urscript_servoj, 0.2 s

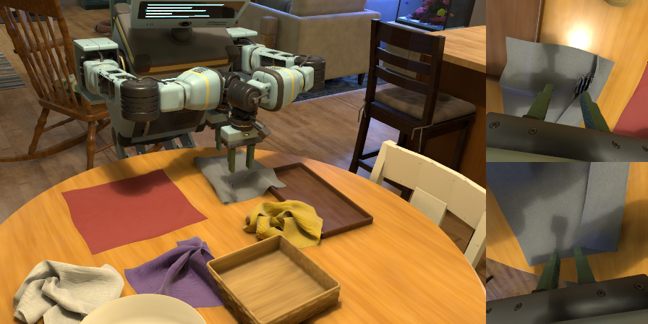R joints 128 2 -93 114 92 -86 112, 330 62 49, 1 1 -100, -1 -100 -1, 24. L joints 129 15 -92 92 94 -89 76, 511 17 74, 0 0 -100, -1 -100 0, 46. Torso joints 291. Base. Camera 1531 -611 717, -75 47 -47, 51 86 5
servoj([2.2345, 0.0378, -1.6145, 1.9955, 1.6039, -1.5034, 1.9607]) # right
rq_move(199) # right
servoj([2.2544, 0.2636, -1.5977, 1.6045, 1.6483, -1.5592, 1.3274]) # left
rq_move(149) # left
set_torso([0.291])
set_base([0.000, 0.000, 0.0000])

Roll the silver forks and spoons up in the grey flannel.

servoj([2.2413, -0.0117, -1.6007, 1.9274, 1.6174, -1.5145, 1.9428]) # right
servoj([2.2710, 0.3589, -1.6103, 1.6305, 1.6588, -1.5559, 1.2568]) # left
rq_move(161) # left
set_torso([0.289])
